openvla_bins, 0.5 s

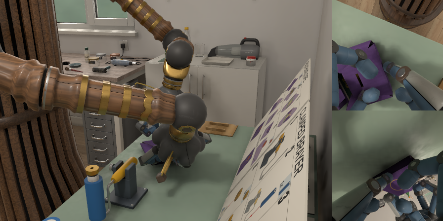R 21 130 928, -8 45 89, -36 -85 39, 13, tips 0 2 178, 34 0 133, 0 35 132, -34 0 132. L -25 90 1064, -23 90 37, -67 -42 61, 15, tips 0 0 179, 34 0 132, 0 -34 132, -34 0 132. Base. Camera 475, -2 -94 -35

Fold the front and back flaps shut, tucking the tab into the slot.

126 124 130 128 128 128 20 128 126 129 128 128 128 128 128 128 128 128 128 128 128 128 128 128 128 17 128 128 128 128 128 128 128 128 128 128 128 128 128 128 128
